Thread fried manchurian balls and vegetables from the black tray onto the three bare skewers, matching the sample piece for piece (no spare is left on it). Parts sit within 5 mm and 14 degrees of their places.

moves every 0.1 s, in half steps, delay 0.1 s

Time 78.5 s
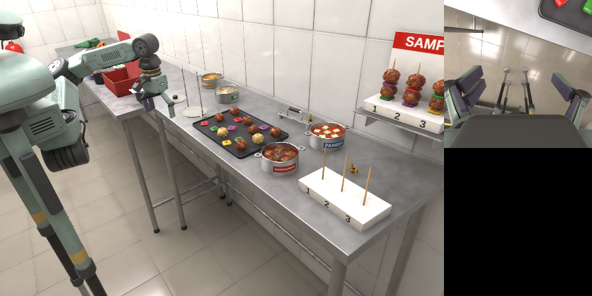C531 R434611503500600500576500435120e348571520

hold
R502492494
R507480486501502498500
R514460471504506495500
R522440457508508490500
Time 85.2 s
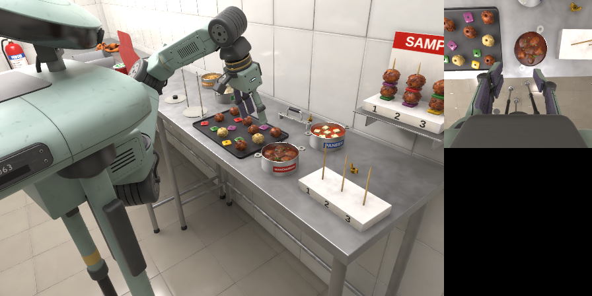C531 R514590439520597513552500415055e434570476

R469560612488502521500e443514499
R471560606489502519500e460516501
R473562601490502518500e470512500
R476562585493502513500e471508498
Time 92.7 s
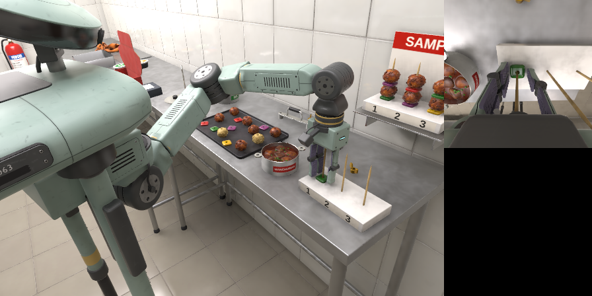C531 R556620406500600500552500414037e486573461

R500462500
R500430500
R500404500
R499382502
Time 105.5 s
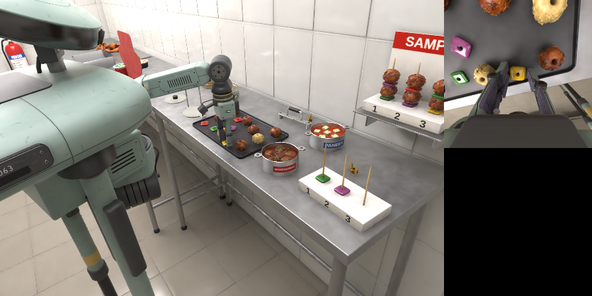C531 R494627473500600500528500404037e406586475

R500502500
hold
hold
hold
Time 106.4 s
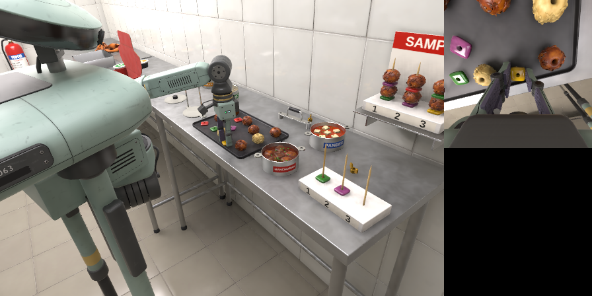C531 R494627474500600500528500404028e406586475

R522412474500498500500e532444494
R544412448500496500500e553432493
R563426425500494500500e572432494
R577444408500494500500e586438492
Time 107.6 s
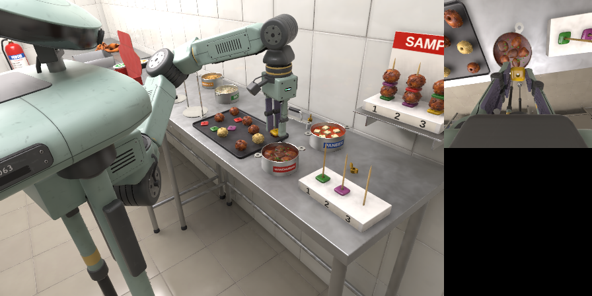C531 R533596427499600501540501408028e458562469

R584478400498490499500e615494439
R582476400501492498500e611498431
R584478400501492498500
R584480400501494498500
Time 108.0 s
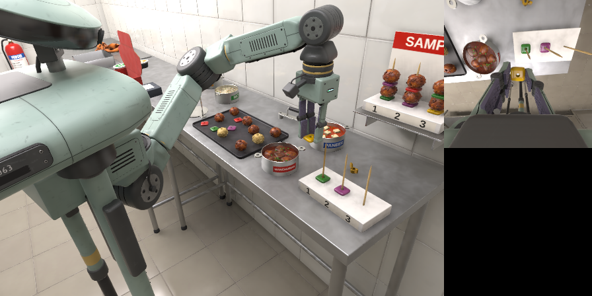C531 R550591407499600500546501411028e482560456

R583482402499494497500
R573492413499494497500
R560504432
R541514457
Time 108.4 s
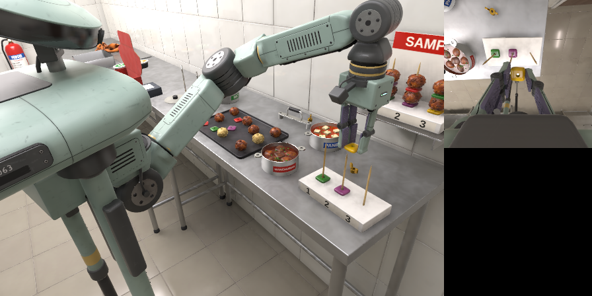C531 R567587387499600500551501414028e500559437

R522522480
R508518496
R502512501
hold
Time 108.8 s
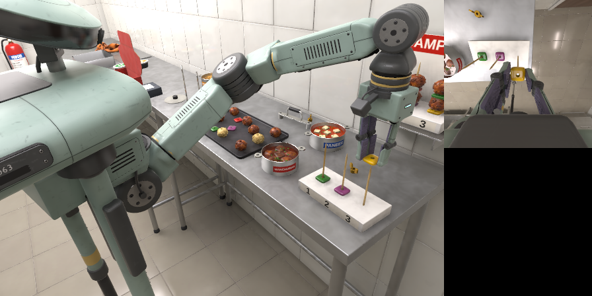C531 R572590380500600500551500414028e505560431

hold
hold
hold
R502508501
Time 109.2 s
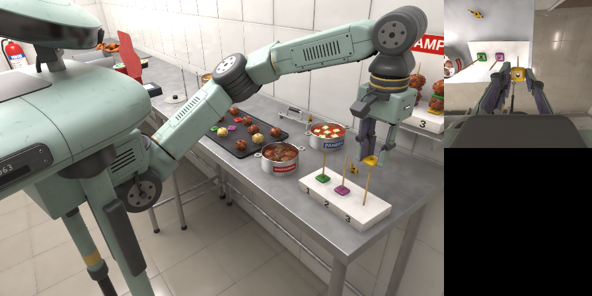C531 R572591380500600500551500414028e505561432

R502518501
R502526501
R500532500
R500548500
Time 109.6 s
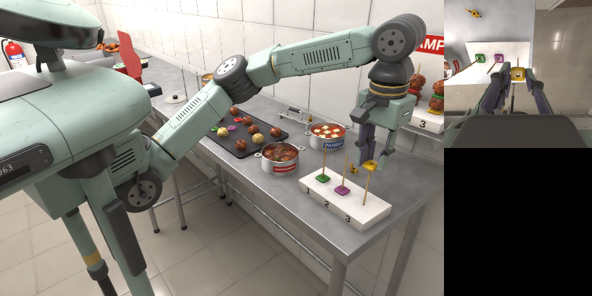C531 R573595380500600500551500414028e505562433

R499566502
R500578500
R500582500
R500570500
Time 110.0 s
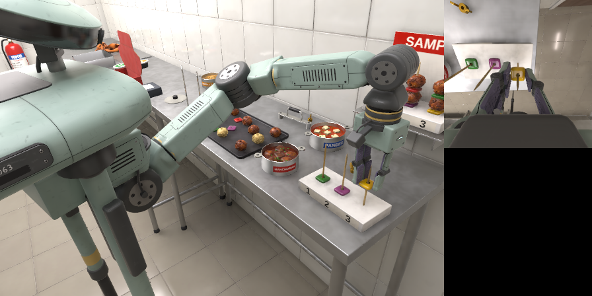C531 R573609380500600500551500414028e506567437

R500552500
R500534500
R500522500
R500512500
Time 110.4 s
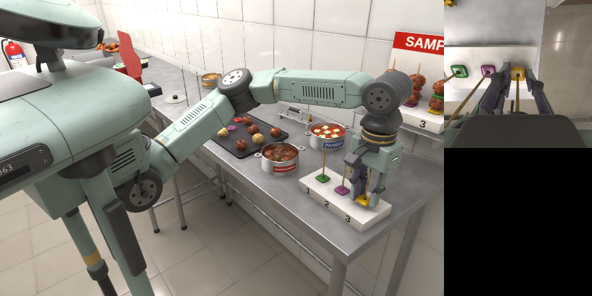C531 R573619381500600500551500414028e506572440

R500506500500500500509
hold
hold
hold
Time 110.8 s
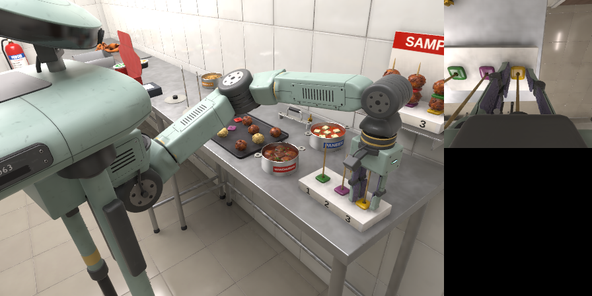C531 R573620381500600500551500414036e506573440

hold
hold
R500484500
R500462500500500500511
R500430500
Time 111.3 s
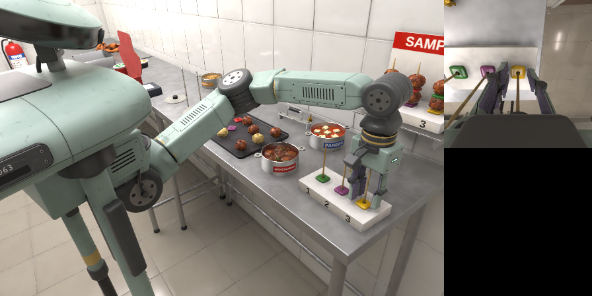C531 R573618381500600500551500414037e506573440

R500406500
R500386500e491446465
R497382508
R486394533
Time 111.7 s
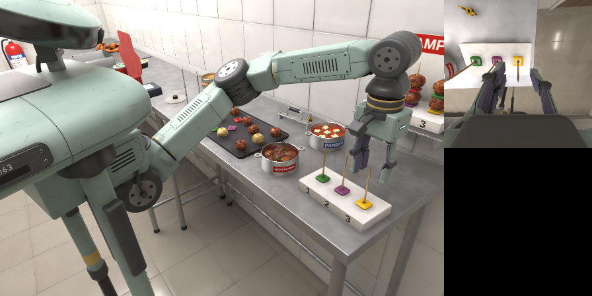C531 R573598381500600500551500414048e505565435

R475420563
R468458597
R462492614
R459520617
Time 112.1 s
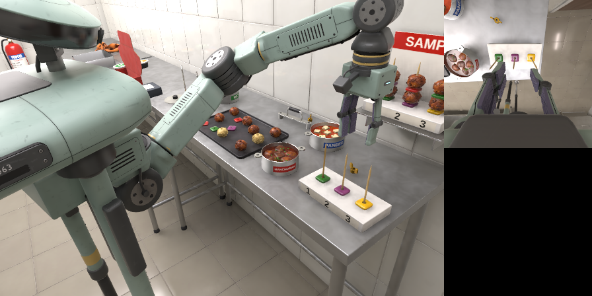C531 R567584396501600500551500414048e498558438

R459532615
R459538617
R459538615
R459538615
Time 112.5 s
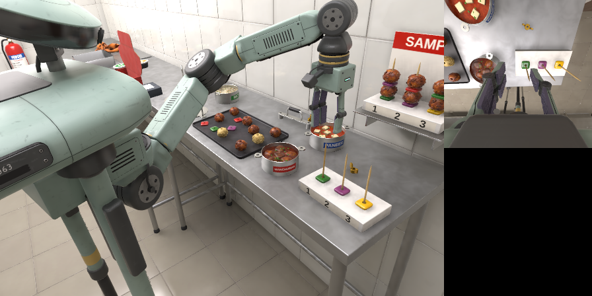C531 R558590420501600500551500414048e485562456

R459538615e432526554
R460536613
R460536613
R459538615
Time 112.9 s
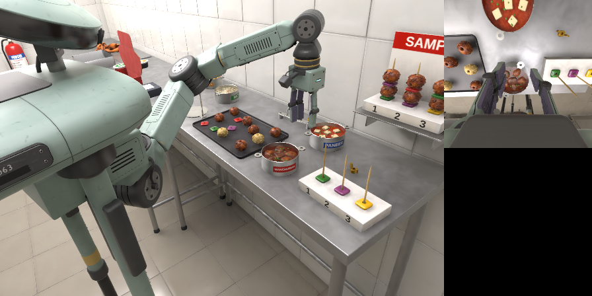C531 R550598444501600500551500414048e470568468

R459540615
R461542611
R460544607
R468548591
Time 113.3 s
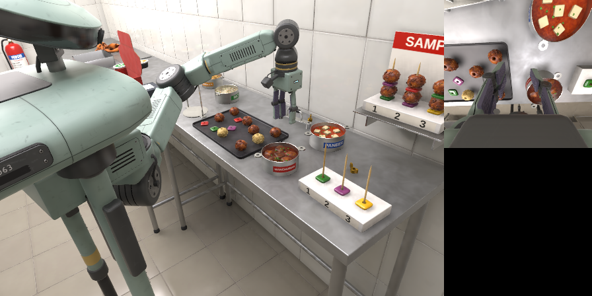C531 R541607468500600500551500414048e458575475

R477548566e464512511
R487542536e473496503
R495530515e483492500
R499518502e494496500
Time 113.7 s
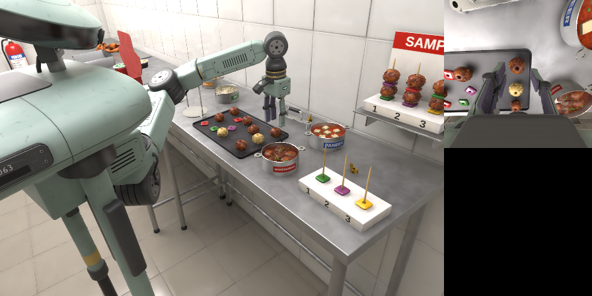C531 R537616480500600500551500414048e450579478

R500510500
R501502498500498500500
hold
hold
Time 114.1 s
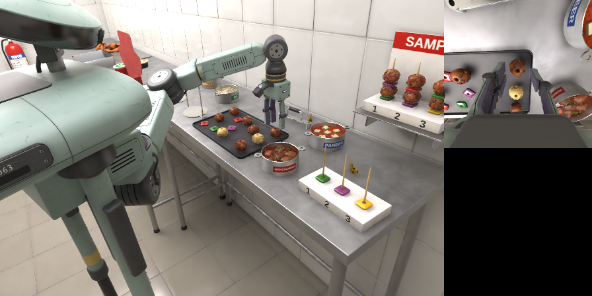C531 R537618480500600500552500414048e449579478

R500500500
R500502500
R500512500
R500524500
R500530500
R500530500
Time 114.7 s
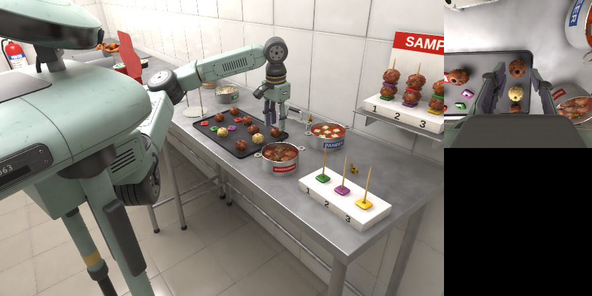C531 R537620480500600500552500414048e449580479

R500524500
R500516500
hold
R500502500500502500481
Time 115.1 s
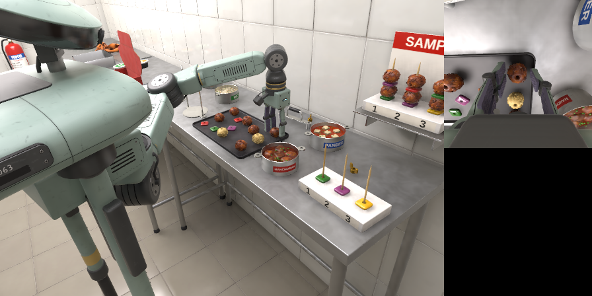C531 R537625480500600500552500414048e448582479

hold
R500502500500500500500
hold
hold
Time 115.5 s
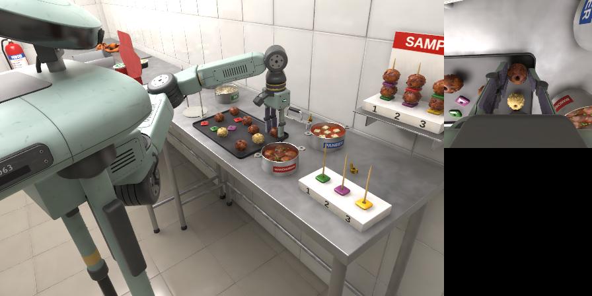C531 R537625480500600500551500414037e448582480

hold
R500498500
R500484500
R501468496
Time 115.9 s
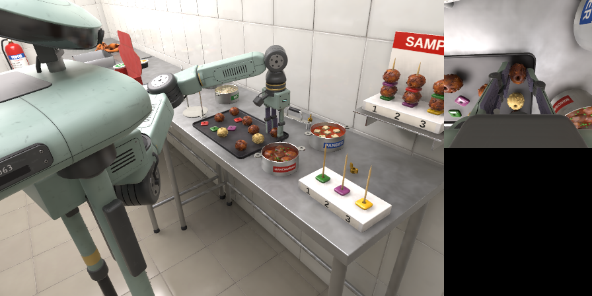C531 R537625480500600500551500414032e448582480

R505450479
R511440457
R519436428
R525438405
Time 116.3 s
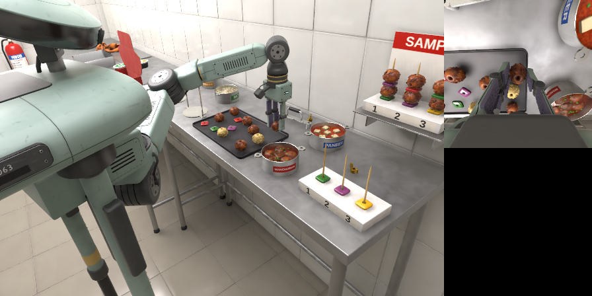C531 R538616475500600500551500414031e450577478

R528442391
R529446389
R530446385
R530448385
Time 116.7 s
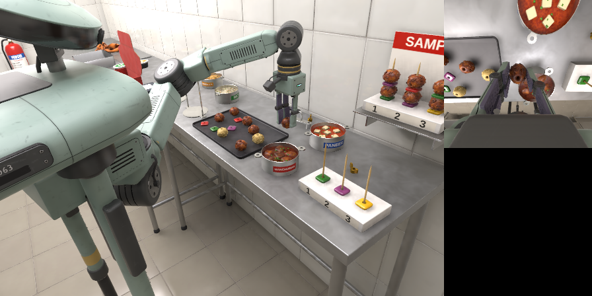C531 R543604455500600501551500414031e459569473

R530448385
R530448385
R529452387
R531456388e569482448
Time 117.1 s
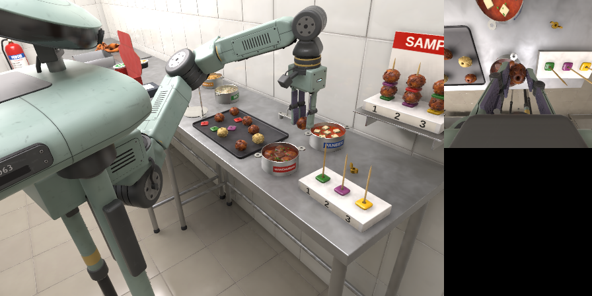C531 R550593431500600501551501414031e471562464

R526470401e565494455
R522486421
R513502452
R507514475
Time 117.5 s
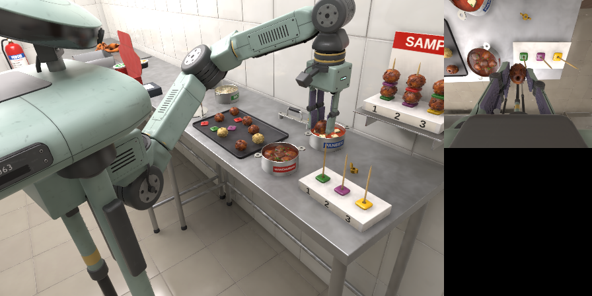C531 R555586410500600500551501414031e484558454

R503516492
R501510498
hold
R499500502
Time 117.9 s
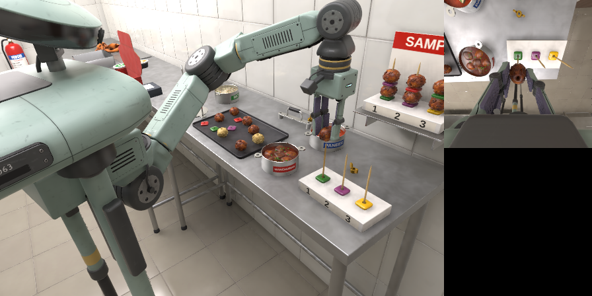C531 R556589407500600500551500414031e485559453

hold
hold
R500508500
R500518500
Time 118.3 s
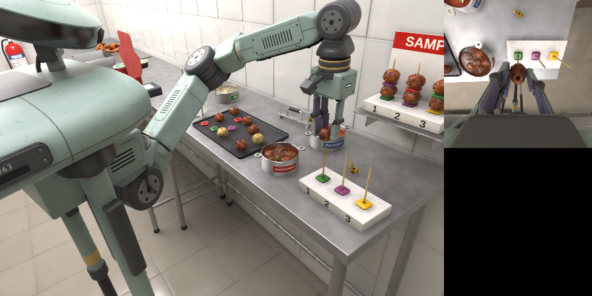C531 R556589407500600500551500414031e485559453

R500524500
R500530500
R500546500
R500566500
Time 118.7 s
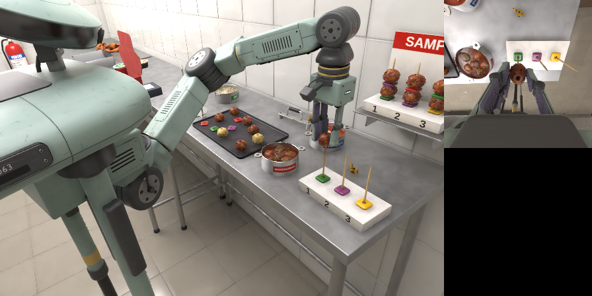C531 R556593407500600500551500414031e485561455

R499578502
R500578500
R500564500
R500550500
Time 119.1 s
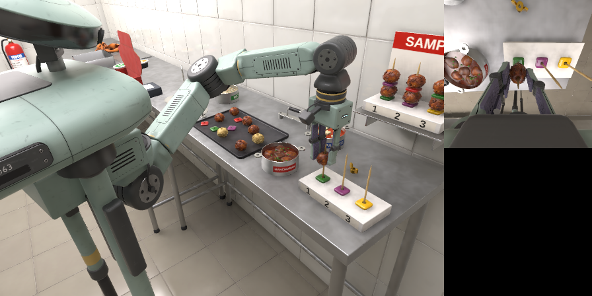C531 R556608407500600500551500414031e485568459

R500532500
R500520500
R500510500
R500504500500500500514
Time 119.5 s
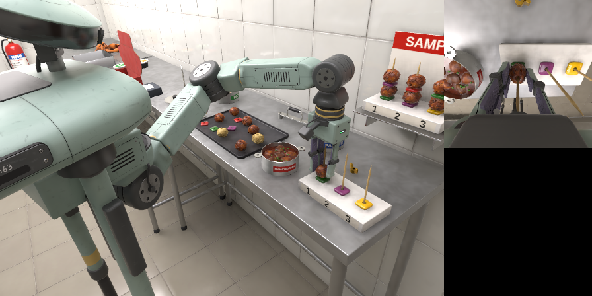C531 R556616407500600500551500414031e486571461

R500502500
hold
hold
hold
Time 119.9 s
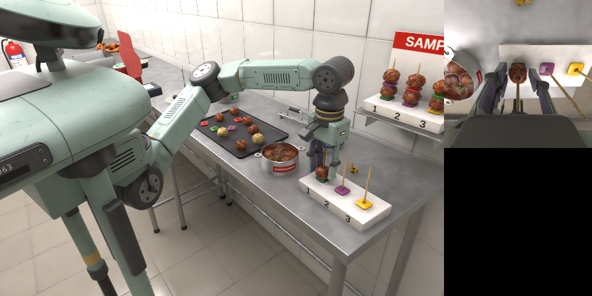C531 R556617407500600500551500414045e486572461

hold
R500482500
R500458500
R500424500500500500503
